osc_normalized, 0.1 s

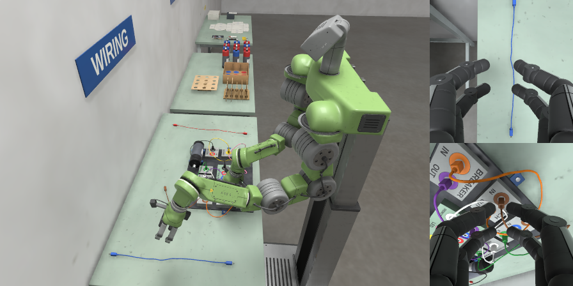R 357 -5 915, 20 -19 -96, 68 73 -1, 12, tips 18 -14 147, 18 14 146, -18 15 146, -18 -15 146. L 569 336 1042, 41 0 -91, 0 -100 0, 30, tips 18 23 147, 18 -23 147, -18 -23 147, -18 23 146. Base. Camera 335 996 1925, 7 -80 -59, -100 -9 0

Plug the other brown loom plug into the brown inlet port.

[-0.003, -0.006, 0.047, 0.071, 0.079, 0.089, 0.68, 0.000, 0.000, 0.000, 0.000, 0.000, 0.000, 0.000, 0.000, 0.000, 0.000, 0.000, 0.000, 0.000, 0.000, 0.000, 0.000, 0.000, 0.000, 0.53, 0.000, 0.000, 0.000, 0.000, 0.000, 0.000, 0.000, 0.000, 0.000, 0.000, 0.000, 0.000, 0.000, 0.000, 0.000]
